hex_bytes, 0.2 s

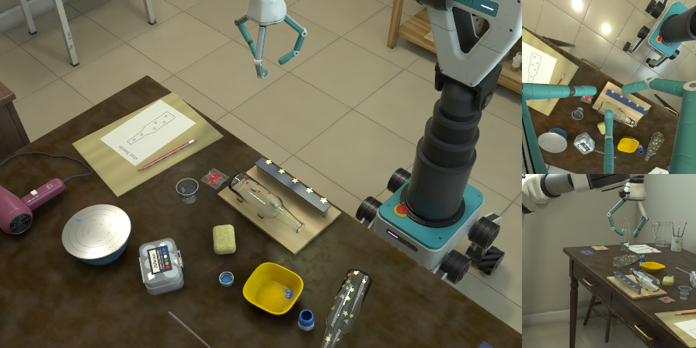R -9 841 1079, 0 100 0, 72 0 -70, 47, tips 0 -29 171, 27 15 173, -26 15 173. Camera 1087, -2 74 67, 100 3 0

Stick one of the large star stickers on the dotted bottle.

7FB7FF808800800800D1C80083D8017B17D18018477D6801
